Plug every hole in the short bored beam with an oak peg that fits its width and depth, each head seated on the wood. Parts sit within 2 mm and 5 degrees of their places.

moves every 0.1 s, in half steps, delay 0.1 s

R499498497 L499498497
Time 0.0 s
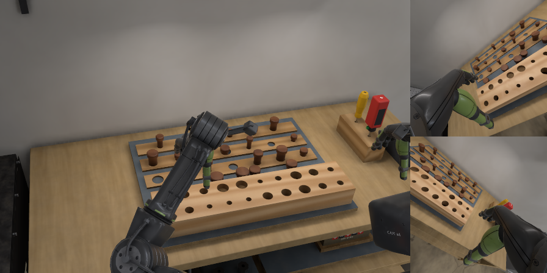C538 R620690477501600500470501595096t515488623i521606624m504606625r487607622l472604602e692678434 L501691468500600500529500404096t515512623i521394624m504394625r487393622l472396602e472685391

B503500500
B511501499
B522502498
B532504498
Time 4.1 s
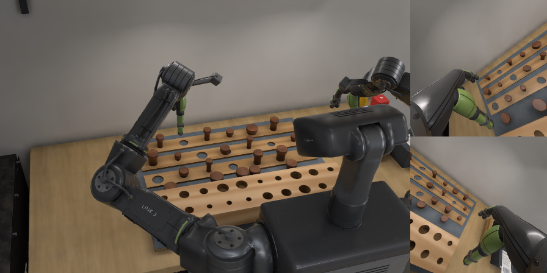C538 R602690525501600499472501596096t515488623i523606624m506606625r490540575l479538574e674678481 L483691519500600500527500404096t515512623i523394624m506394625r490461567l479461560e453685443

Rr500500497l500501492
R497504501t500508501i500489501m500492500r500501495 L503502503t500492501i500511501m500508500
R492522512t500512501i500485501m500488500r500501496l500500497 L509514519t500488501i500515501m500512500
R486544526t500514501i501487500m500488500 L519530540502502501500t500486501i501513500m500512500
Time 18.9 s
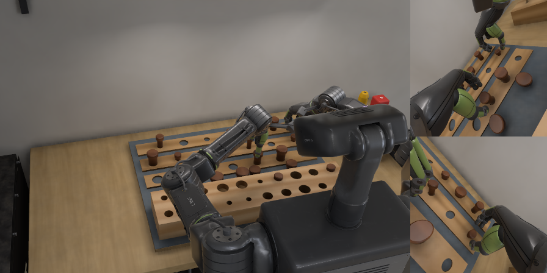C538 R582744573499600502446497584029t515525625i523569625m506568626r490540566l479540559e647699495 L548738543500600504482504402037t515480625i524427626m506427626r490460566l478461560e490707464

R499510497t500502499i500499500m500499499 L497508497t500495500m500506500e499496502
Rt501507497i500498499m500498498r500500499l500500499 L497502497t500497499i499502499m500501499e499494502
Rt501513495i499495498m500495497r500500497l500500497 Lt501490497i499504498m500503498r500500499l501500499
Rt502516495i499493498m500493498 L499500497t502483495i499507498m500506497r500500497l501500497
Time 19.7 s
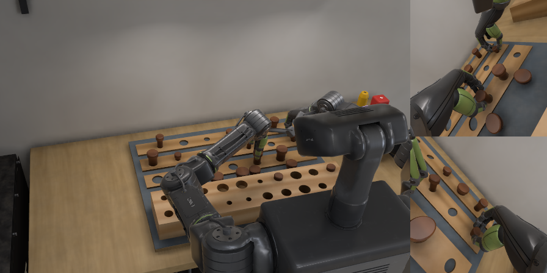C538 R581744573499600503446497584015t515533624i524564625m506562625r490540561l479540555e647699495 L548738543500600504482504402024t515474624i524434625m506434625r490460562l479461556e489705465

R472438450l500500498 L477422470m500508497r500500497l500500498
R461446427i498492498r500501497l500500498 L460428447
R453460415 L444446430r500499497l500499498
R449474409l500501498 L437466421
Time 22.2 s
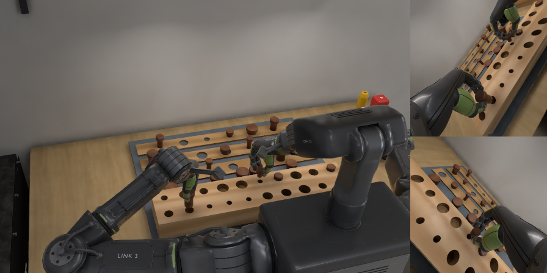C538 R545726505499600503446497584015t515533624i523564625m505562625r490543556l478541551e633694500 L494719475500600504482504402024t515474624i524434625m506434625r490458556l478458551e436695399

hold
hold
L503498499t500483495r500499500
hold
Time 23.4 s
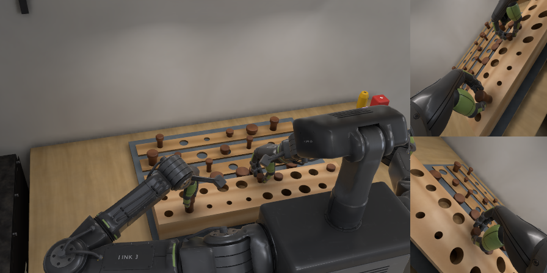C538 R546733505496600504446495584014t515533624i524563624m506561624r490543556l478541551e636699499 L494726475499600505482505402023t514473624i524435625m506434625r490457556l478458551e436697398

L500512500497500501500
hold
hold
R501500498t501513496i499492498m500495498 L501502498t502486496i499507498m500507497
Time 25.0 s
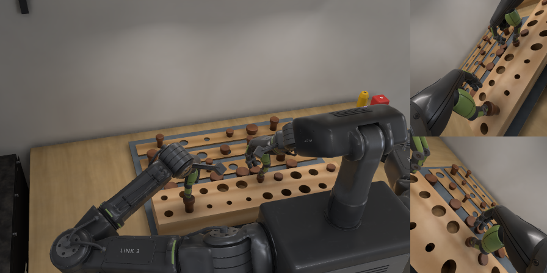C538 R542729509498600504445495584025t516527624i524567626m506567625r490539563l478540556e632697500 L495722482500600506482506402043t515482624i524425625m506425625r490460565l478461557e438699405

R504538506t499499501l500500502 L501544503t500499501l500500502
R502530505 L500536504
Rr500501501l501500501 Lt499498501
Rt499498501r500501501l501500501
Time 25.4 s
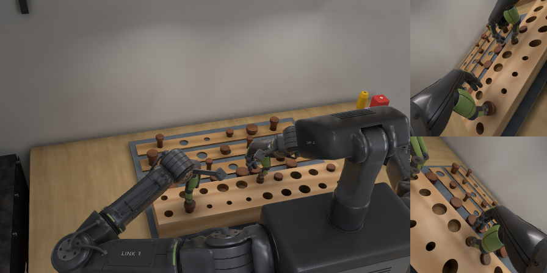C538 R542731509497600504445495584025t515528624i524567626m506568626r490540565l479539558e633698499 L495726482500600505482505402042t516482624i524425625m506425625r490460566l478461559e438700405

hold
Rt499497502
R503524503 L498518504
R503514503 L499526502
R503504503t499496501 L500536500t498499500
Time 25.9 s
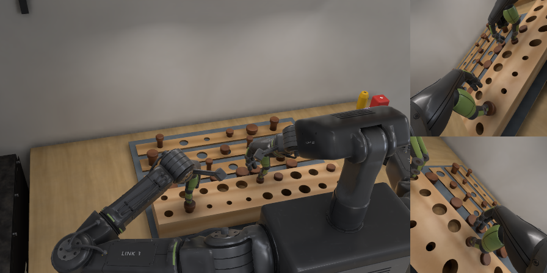C538 R542731509498600504445496584025t516528625i524567626m506568626r490540566l479540559e632697500 L495727482500600505482505402042t516482625i524425625m506425625r490460566l478461559e438701405

R503502503 L500542500
L500540500
Rt498497500 L498530499
R502502501
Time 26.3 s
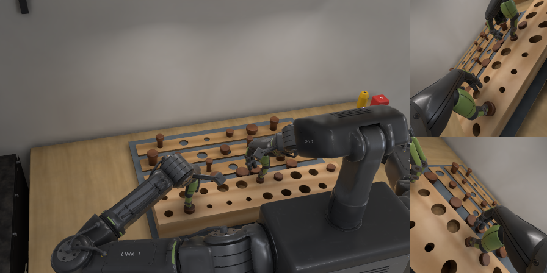C538 R542731510498600504446496584027t516526625i524567626m506568626r490540566l479540559e632697500 L495730482500600505482505402042t515482624i524425625m506425625r490460566l478461559e438701404

Lt499498501
Lt499499501
R498500504t499493500i500505500m500504500 L499524502t499505501i500494500m500494500
R497488512t499487499i500509500m500509500 L498504504t499507501
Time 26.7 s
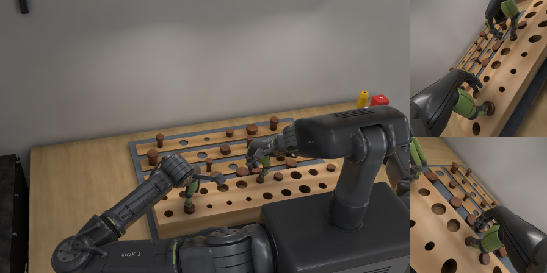C538 R543730510498600504446496584034t514522625i524570626m506570626r490540566l479540559e633697500 L495730482500600504482504402045t515482624i524421625m506422626r490460566l478461559e438701404

R495476526502502501500t499487499 L493482510503498499500t499508501
R489480554t500495499 L475472541504492500500t499508500
R482494578502504501500t501502500 L460472574503486499500t500502500
R480506592504506502500 L451486592502480501500t501499499
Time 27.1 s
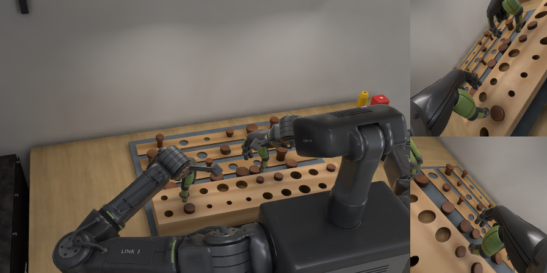C538 R540728521498600505447495585048t514514624i524576626m506577626r490540566l479540559e630695500 L490726491501600505488505401055t514490625i524419625m506419625r490460566l478461559e439702409

R480512596504508502500 L448500595500476500500
R480514596504508502500 L447508597500474500500
R479514594503506503500 L448510595501472503500
R479514594505508504500 L448510595501472503500e529502566
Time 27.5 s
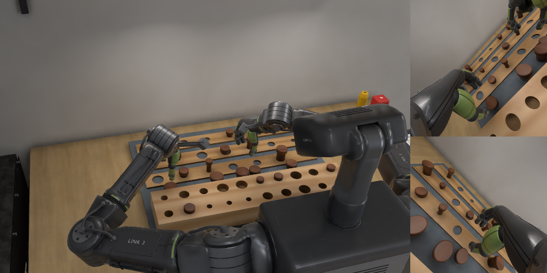C538 R534731542498600506452493587046t515516624i524576626m506577626r490540566l479540559e623694501 L478728513500600504507504400054t515488624i524419625m506419625r490460566l478461559e444705423

R481514595505508502500 L448510595500474500500e531494567
R481514595505508502500 L448510595500478500500
R480512592504506502500 L450512591501480503500
R480514588504506502500 L462520569501486503500
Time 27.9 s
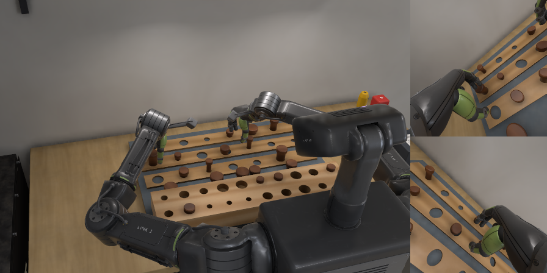C538 R529735565497600508457491590046t515516624i524576626m506577626r490540566l479540559e611694501 L465731535500600503525503403054t515488624i524419625m506419625r490460566l478461559e452704437

R481514579 L479526541
R485520561504504502500 L489518519504496502500
R491526540 L498506505
R497522521
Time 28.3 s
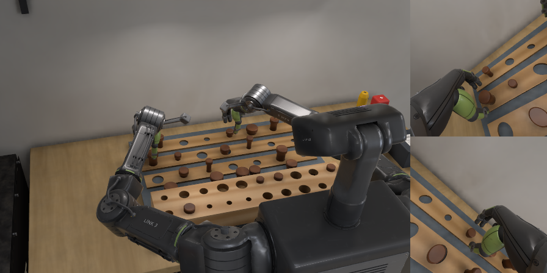C538 R526740577497600509459490591046t515516624i524576626m506577626r490540566l479540559e594692497 L463735539499600503527504404054t515488624i524419625m506419625r490460566l478461559e455705440

R501510507
hold
hold
hold
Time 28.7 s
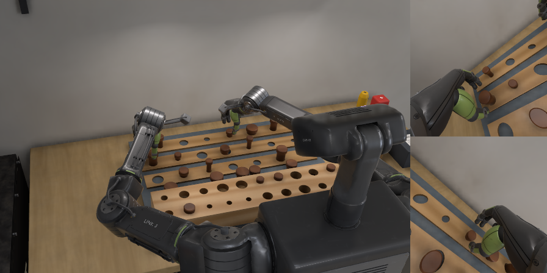C538 R526741578497599510459489591046t515516624i524576626m506577626r490540566l479540559e591692496 L463735539499600504527504404054t515488624i524419625m506419625r490460566l478461559e455705440

hold
hold
R505498494
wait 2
R503500497t500502500i500498500m500498500 L503500499t500499500i500501500m500501500
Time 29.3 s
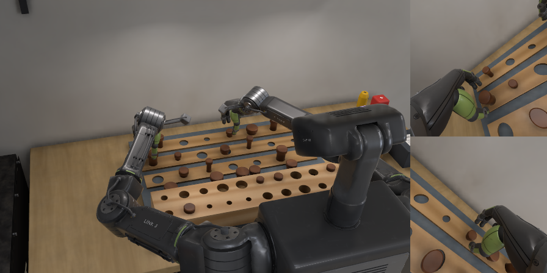C538 R526741578497599510459489591046t515516624i524576626m506577626r490540566l479540559e592693496 L463735539499600504527504404054t515488624i524419625m506419625r490460566l478461559e455705440

R504516495t500512500i500487500m500487500 L503514499t500488500i500512500m500512500
R503532493t500512500i500487500 L503528499
R504526495t500511500i500488499m500487499 L503522499t500489500i500512500m500512500
R503508497m500494499 L503508499t500496500i500505500
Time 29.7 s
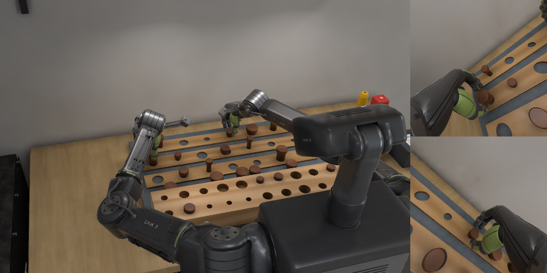C538 R526746578497599510459490591024t515527624i524565626m506565626r490540566l479540559e592695496 L463739539499600504527504404033t515478624i524429625m506429626r490460566l478461559e455707440

R502500495t500501499i499497499m500498499e496494498 L503500497t500499499i499501499m500501499
Rt501509497i499496499m500497498r500500498l500500499 Lt501492498i499503499m500503498r500500498l501500499
Rt502516495i498493498m500494497r500500497l500500497 Lt502485496i499507498m500506497r500500497l501500497
R503492497t502517495i499492498m500493497r500500497 L503494499t502484497
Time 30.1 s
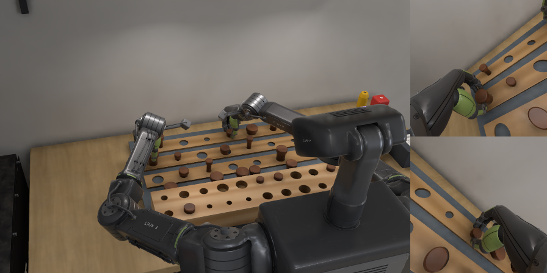C538 R526747578497599510459489591020t515528624i524563625m506563625r490540564l479540558e592694496 L463740539499600504527504404031t515477624i524430625m506432625r490460564l479461558e455707440

R504478495t502517495i498491497m500492497r500500497l501500498 L503480499i499509498m500508498r500500497l501500497
R508460493r500500497l501501498 L506464496500502500500t501485497r500500497
R522446481r500500497l501501498 L525454485i498510498r500500497l500500498
R537440466r500500497l500500498 L545452474500504500500r500500497l500500498
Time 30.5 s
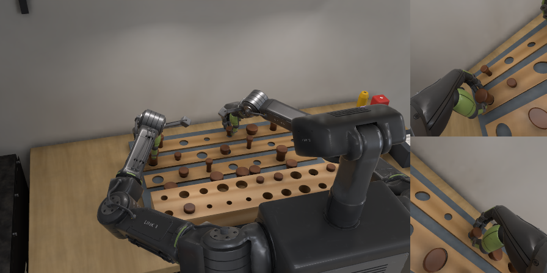C538 R527740576497599510459489591020t515528624i523562625m506563625r490540560l479540555e598691498 L465734538499600504526504404030t515476624i524431625m506432625r490460561l479461555e454705440

R553444452500498500500r500501497l500500498 L564454465500506500500
R568454437500496500500 L579460457500508500500i499509498r500499497l500499498
R579466428499496502500l500501498 L589470450500512500500e497498497
R583478424497496501500r499501498 L591476449498514499500e500498500
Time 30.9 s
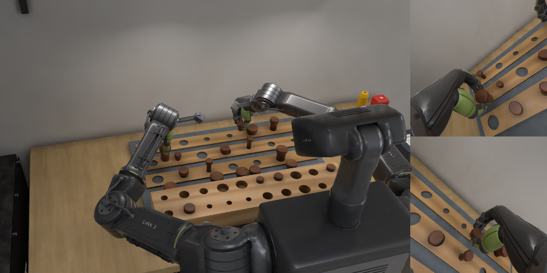C538 R540730564496599511457488590020t515528624i523562625m506563625r491541558l479541552e623688502 L480726530499600504520504402030t515477624i524431625m506432625r491459558l479460552e453704438

R584486422498494499500 L591480449498514499500t501484496r499499499l500499499e504498506
R584490422498494499500e602512478 L591480449500514500500
R583492424498494499500t501516495r500502499l500501499e597518471 L592480447500516500500
R583492424498494499500 L592478447498516499500r500499499l500499499
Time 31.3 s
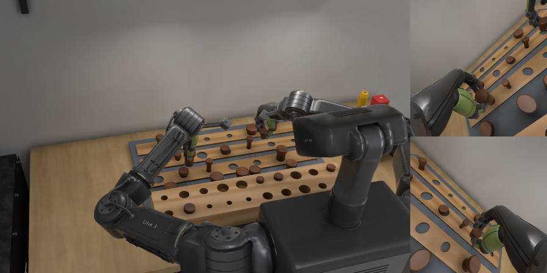C538 R558728548495599511454488588020t515528624i523562625m506563625r490542556l478542551e646690497 L500722519499600504509504401030t515476624i524431625m506432625r490458557l478459552e454704440

R584492422498494499500 L591480449497516501500
R583490424498494499500 L589480448500516500500
R581492423 L590482447500516500500
R581492423498496499500 L589480448498516499500
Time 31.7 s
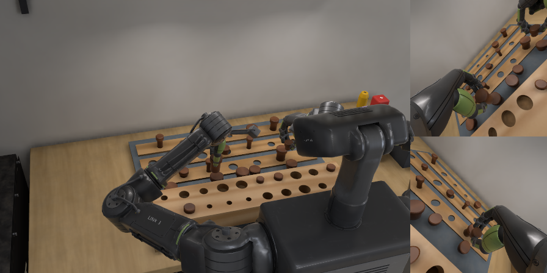C538 R576726532495599511451488586020t515528624i523562625m506563625r490543556l478542551e665689487 L519718508499600504498504400030t515476624i524431625m506432625r490458556l478458551e459704446

R581492423498494499500 L591480449498516499500
R581492423498494499500 L589480448500514500500e542482543
R581492423498496499500 L589486448500512500500e540464542
R579490422498496499500 L587494449500512500500e535448540
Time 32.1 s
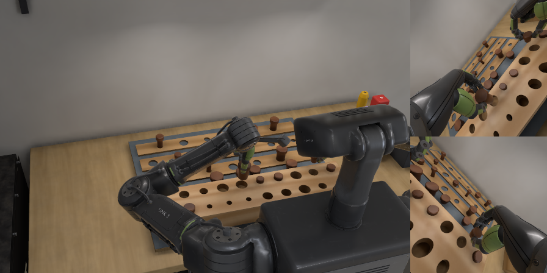C538 R594725516495599510448489585020t515528624i523562625m506563625r490543556l478542551e684686470 L539715497500600504487504401030t515476624i524431625m506432625r490458556l478458551e468700455

R567496434 L570508457498508499500e534468531
R549506450 L544524472498506499500e526500516
R527508470500498500500 L520524485e511512505
R508504488
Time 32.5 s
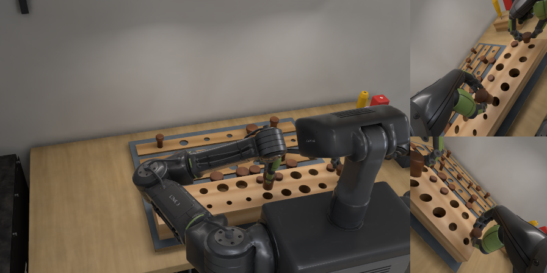C538 R606725506495599510447488584020t515528624i523562625m506563625r490543556l478542551e693683453 L551719490500600503482503402030t515476624i524431625m506432625r490458556l478458551e473697459

hold
R498498499498500499500
hold
hold
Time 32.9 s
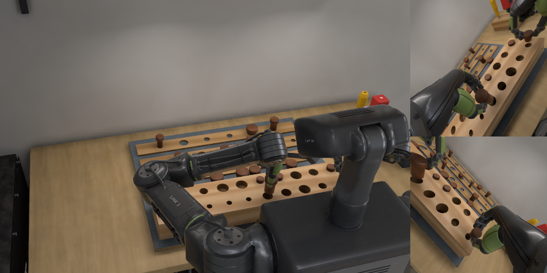C538 R606726505495599509446489584020t515528624i523562625m506563625r490543556l478542551e693683453 L550719491500600503482503402030t515476624i524431625m506432625r490458556l478458551e473697459

L499498497
hold
R496496500 L496500498
L495500498
hold
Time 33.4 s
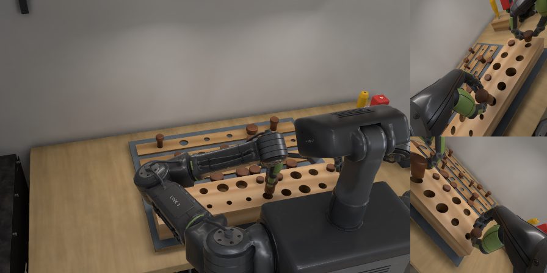C538 R605725506495599509446489584020t515528624i523562625m506563625r490543556l478542551e693683453 L550719491500600503482503402030t515476624i524431625m506432625r490458556l478458551e473697459

hold
R499498497
R499500497t501519495i499490497m499491497 Lt503482495i498510497m499508497r500499500
R498512499498500499500t502526491i499487496m499488495 L497508497501500498500t503474492i498514496m499512496
R497524501496500498500t503527491i498486496 L496520498499500497500t503473492
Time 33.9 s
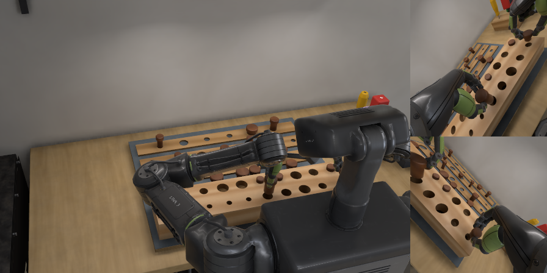C538 R605727506495599509446490584019t514529624i524562625m506563625r490543556l478542551e693683453 L550720490500600503482503402029t515476624i524431625m506433625r490457556l478458551e473698459

R496526500t503527490i498486495m500486494 L496524498t503472491i498516495m500513495
R496520498 L496520498
R499520497i497486495 L497518497i498516496
R500520500500500500500t504528490 L497520497
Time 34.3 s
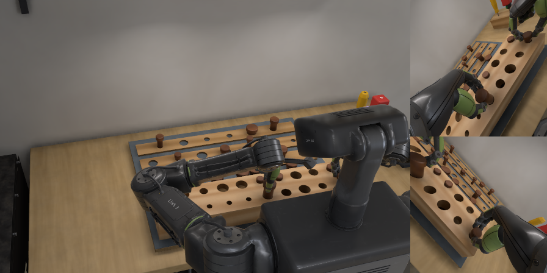C538 R605732506495600508446491584019t514528624i525561625m507562625r490543556l478542551e693684454 L550725491501600503482503402028t515476624i524431625m506433625r490457556l478458551e471701457

R500518500 L496518498
hold
hold
R500502500t503523493i498489497m499490496 L498504499t502478493i498513496m500509497
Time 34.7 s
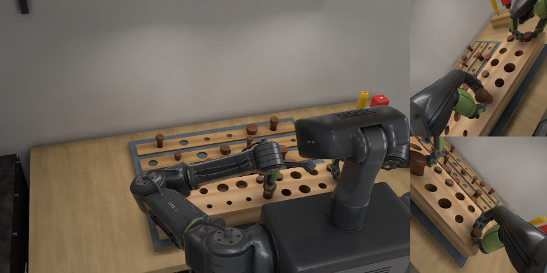C538 R605733506495600508446491584019t514528624i524561625m507562625r490543556l478542551e693684454 L550726490501600503482504402028t515475624i525431625m506434625r490457556l478458551e471702457

R499494497t501509498i499496499m499496499 L499496497t501491498i499505499m500503499
R499486497t500499500i500501500m500501500 L499486497500500500500t500501500i500499500m500499500
R498476499t500497500i500503500m501503500 L498476499504500500500t500503500i500497500m500497500
R493464506t500496500i500504500m501505500 L503466508507500499500t500504500i500495500m500495500
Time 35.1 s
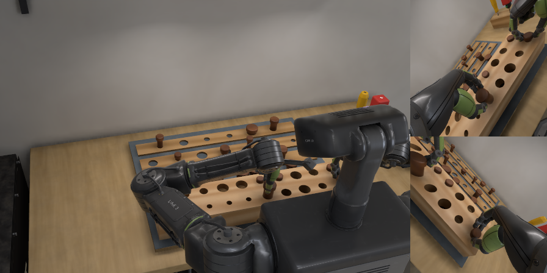C538 R605730506495600507446491584025t514525624i524564626m507564625r490543556l478542551e693684454 L550723491501600505482505402033t515478624i525429625m506432625r490457556l478458551e471701457

R488464512t501497500i500507500m500506500r500499502l500499501 L507466519509500500500t500505500i499495500m500493500r500500503l500501501
R485478518t501499500r500498506l501498505 L509480528506500501500t500503500r500503506l501502505
R485492518i499503500r500498504l500498504 L508494530504500500500r500501504l500502504
R491502511501500498500r500497504l501498505 L503504517r500502504l500500504
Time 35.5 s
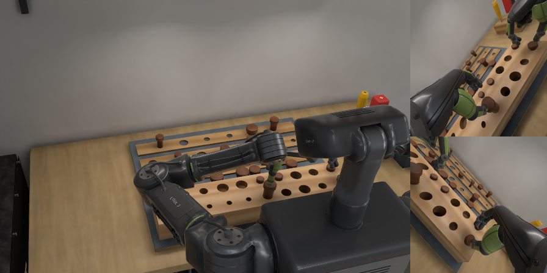C538 R602726510495600507446492584032t515523624i524570626m507569625r490541560l478540554e690685459 L552719497501600508482509402041t515482624i524424626m506426625r490459561l478460555e474698459

R497510501t500501500r500498504l500499504 L499510502m501499501r500502503l500501504
R500518500l501499504 L495520498r500502503l501501504
R499524502l500500502 L494526499r500500502
R498534504r500501502l500500501 L493538501t500500501
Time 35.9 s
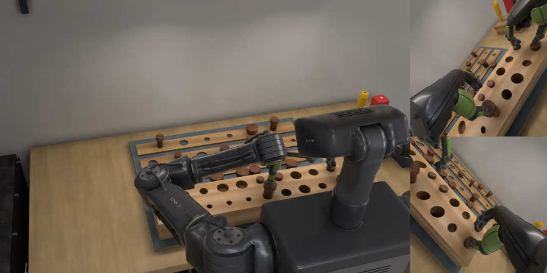C538 R602729510496600508446491584030t515525624i523570626m507570625r490539564l479539559e690685460 L551722497502600510482510402040t516480623i524424626m507425626r490460565l479461559e473700459

R499540506 L494546504499500502500r500499501l500500501
R499530506 L496538505t499503502r500500501
Lt499505502r500500501
Rr500500501 L495530506
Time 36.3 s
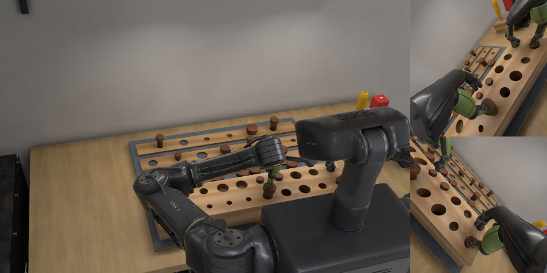C538 R602731510496600508446491584029t514525623i523570626m507570625r490540565l478539559e690686460 L551724497502600509482509402039t516479624i524424626m507425626r490460566l479461560e473702458

Rt501498502 Lt498505501
R500526504 Lt498504501
Rt501498502
R501524503 L497522503t498503500
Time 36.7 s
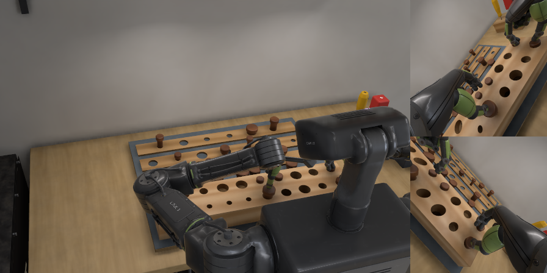C538 R602731511496600507446492584030t514525624i523570626m507570625r490540566l478539559e689686461 L551725497502600509482509402043t516482625i524424626m507425626r490460566l479461560e473702458

R501514503 L497530501
R501504503t502498501 L496542498t498502500
R499502502 L496548498
L496546500e494520489
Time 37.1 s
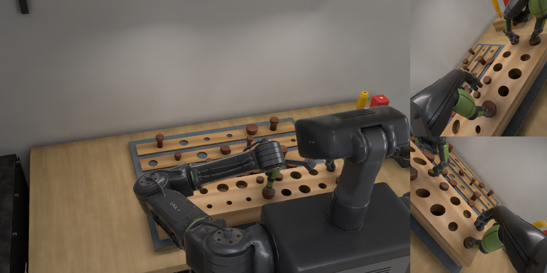C538 R602730511497600507446492584031t516524625i523570626m507570625r490540566l478539559e689686461 L551729498501600508482508402043t515482624i524424626m507425626r490460566l479461560e473704457

R498502499t500498500 L495534498e492512490
L493530497
L494530499t500502501
Rt499498500
R497500503t499493500i500505500m500505500 L496526500t500502501i500501500m500501500
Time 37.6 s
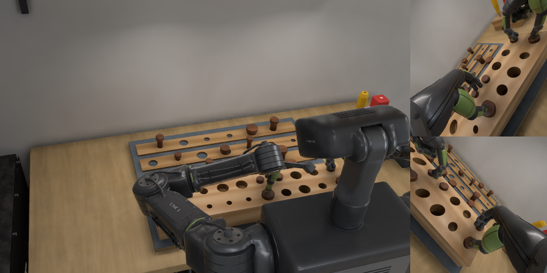C538 R602730511496600508446491584031t516524625i523570626m507570625r490540566l478539559e690686460 L551730497502600508482508402042t514481624i524424626m507425626r490460566l479461560e472704457

R491488509t499484500i500512500m500512500 L496506500t501494500i499504500m500504499r500500499l500500499
R479476521500502500500t499483499 L492482503t502484497i499509498m499509497r500500497l501500497
R459482543498506499500t500492500 L477450516503498499500t501500500i500501500m499500500r500500501l501500500
R439496562498508499500t500501500e440510585 L458430529503494499500m500497501l500500501
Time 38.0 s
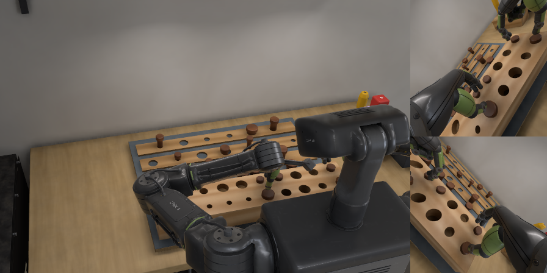C538 R598728516497600507448492585058t515508624i523581626m507581625r490540566l478539559e685687467 L550725499501600508483508402026t516472623i523431625m506431624r490460564l479461558e472701457

R428506571498508499500 L435452545500492500500r500500502
R428510571496510498500 L422488557497492501500i500498500
R428512571496510498500 L417512561497492501500e461498469
R430514571499510497500 L419524562498492499500e466504469
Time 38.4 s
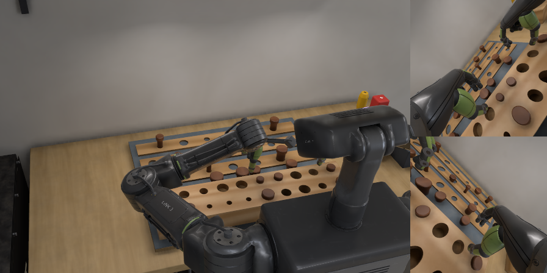C538 R583730532498600504453496588055t515512625i523581626m507581625r490540566l478539559e669689485 L534721511500600506488506401039t515480624i524426625m506426625r490460566l478461560e464698453

R432514572499510497500 L419530562498492499500e476508476
R436514568498508499500 L420532560497490501500e480510480
R448516551500506500500 L420532560497492501500
R467518533 L426534556500494500500
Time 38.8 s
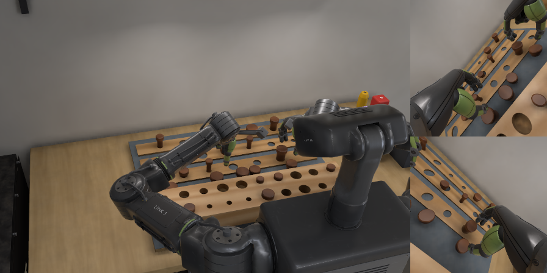C538 R569734546500600502459498591055t515512625i523582626m507582625r490540566l478539559e652691495 L517728525500600503495503400039t515480624i524426625m506426625r490460566l478461560e460699448

R486514516 L444536541500496500500
R497504503 L467534524
L487522509502498501500
hold
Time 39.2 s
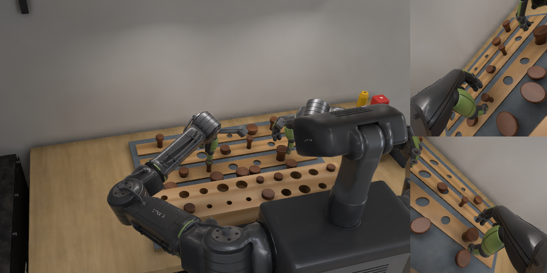C538 R567736548500600503459497591055t515512625i523582626m507582625r490540566l478539559e650692496 L508735532500600503497503400039t515480624i524426625m506426625r490460566l478461560e460702447

hold
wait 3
L501496498
hold
hold
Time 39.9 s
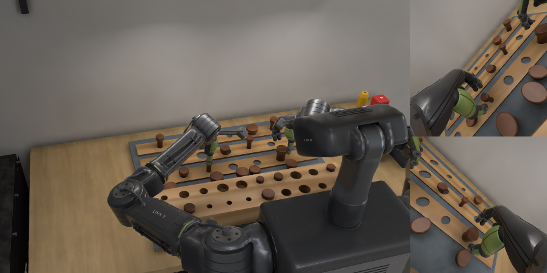C538 R567736548500600503459497591055t515512625i523582626m507582625r490540566l478539559e650692496 L508735532499600504497504400039t515480624i524426625m506426625r490460566l478461560e460702447

L501498498
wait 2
R501516498t500512500i500488500m500488500 L501516498t500487500i500512500m500512500
R501530498 L501530498
R501526498t500512500i500487500m500488500 L501526498t500488500i500513500m500513500
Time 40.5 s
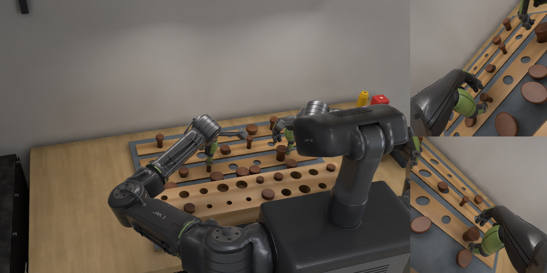C538 R567740548500600503459497591034t515522625i523571626m507571625r490540566l478539559e650694495 L509739532500600504497504400018t515470625i524436626m506437626r490460566l478461560e460704446

R500510500t500505500 L501510498t500498499i500502499m500502499
R501502498t500502499i500498499m499499499 Lt500492497i499503499m500503498r500499498l501500498
Rt501509497i499496498m499497498r500500498l501500499 L499502497t501485495i499504498m500505497r500500497
Rt502516496i499493498m499494498r500500497l501500497 L499500497t501484495i499506498m500507497r500500497l501500497
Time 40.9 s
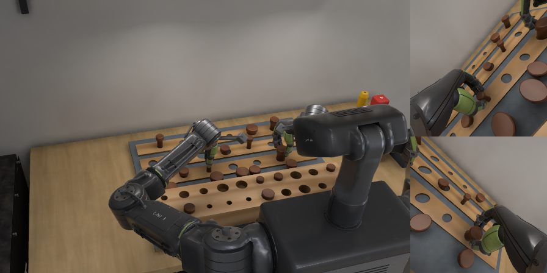C538 R567741548500600503459497591032t515523624i524569625m506569625r490540566l479539559e650694495 L509740532500600504497504400016t515469624i524437625m506437625r490460564l479461558e460705446

R501494498t502518496i499492498m500492498r500500497 L499494497i499508498m499508497r500500497
R499478497i499491498r500500497l501500497 L501480498r500500497l501500497
R498458495i499490498m500492497r500500497 L502462496r500500497
R498432481500494500500t501516496r500500497l501501498 L505438480500504500500t501485496r500500497l500500498
